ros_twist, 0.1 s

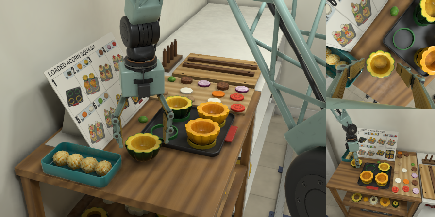R 289 -651 68, 0 0 -100, -99 -10 0, 124. Base. Camera 299 347 713, -6 -88 -48, -100 7 0

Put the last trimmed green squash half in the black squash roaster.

twist: {linear: {x: -0.002, y: 0.002, z: -0.031}, angular: {x: 0.00, y: 0.00, z: 0.00}}
gripper: {position: 0.124}
cmd_vel: {linear: {x: 0.000, y: 0.000}, angular: {z: 0.00}}
